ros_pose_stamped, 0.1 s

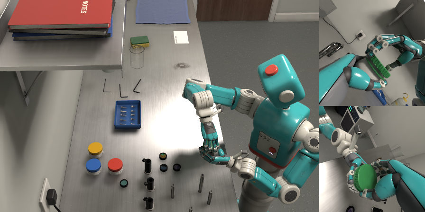R 346 -108 156, -1 0 -100, 48 88 0, 46, tips 3 4 81, 18 59 83, 6 60 83, -8 54 80, -18 55 72. L 342 -121 140, -16 -90 40, -98 17 0, 42, tips 13 -7 83, 13 -66 83, 2 -51 84, -8 -55 80, -19 -57 72. Camera 1072 306 1114, -54 -49 -69, -68 73 1
right_pose: {position: {x: 0.3459, y: -0.1083, z: 0.1565}, orientation: {x: -0.249, y: -0.968, z: 0.002, w: 0.003}}
right_gripper: {position: 0.0458}
right_thumb: {thumb_x: 0.0032, thumb_y: 0.0038, thumb_z: 0.0814}
right_index: {index_x: 0.0181, index_y: 0.0589, index_z: 0.0828}
right_middle: {middle_x: 0.0063, middle_y: 0.0601, middle_z: 0.0828}
right_ring: {ring_x: -0.0085, ring_y: 0.0545, ring_z: 0.0800}
right_little: {little_x: -0.0182, little_y: 0.0553, little_z: 0.0720}
left_pose: {position: {x: 0.3421, y: -0.1208, z: 0.1395}, orientation: {x: 0.352, y: -0.418, z: 0.538, w: 0.642}}
left_gripper: {position: 0.0416}
left_thumb: {thumb_x: 0.0127, thumb_y: -0.0067, thumb_z: 0.0826}
left_index: {index_x: 0.0129, index_y: -0.0658, index_z: 0.0832}
left_middle: {middle_x: 0.0023, middle_y: -0.0506, middle_z: 0.0836}
left_ring: {ring_x: -0.0084, ring_y: -0.0550, ring_z: 0.0804}
left_little: {little_x: -0.0187, little_y: -0.0572, little_z: 0.0720}

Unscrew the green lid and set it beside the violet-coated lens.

right_pose: {position: {x: 0.3463, y: -0.1069, z: 0.1569}, orientation: {x: -0.092, y: -0.996, z: 0.002, w: 0.003}}
right_gripper: {position: 0.0315}
right_thumb: {thumb_x: 0.0164, thumb_y: 0.0461, thumb_z: 0.0661}
right_index: {index_x: 0.0138, index_y: 0.0364, index_z: 0.0799}
right_middle: {middle_x: 0.0044, middle_y: 0.0465, middle_z: 0.0807}
right_ring: {ring_x: -0.0078, ring_y: 0.0486, ring_z: 0.0794}
right_little: {little_x: -0.0183, little_y: 0.0553, little_z: 0.0720}
left_pose: {position: {x: 0.3412, y: -0.1217, z: 0.1395}, orientation: {x: 0.352, y: -0.420, z: 0.538, w: 0.640}}
left_gripper: {position: 0.0264}
left_thumb: {thumb_x: 0.0111, thumb_y: -0.0406, thumb_z: 0.0746}
left_index: {index_x: 0.0125, index_y: -0.0450, index_z: 0.0850}
left_middle: {middle_x: 0.0030, middle_y: -0.0383, middle_z: 0.0792}
left_ring: {ring_x: -0.0084, ring_y: -0.0539, ring_z: 0.0799}
left_little: {little_x: -0.0186, little_y: -0.0573, little_z: 0.0720}
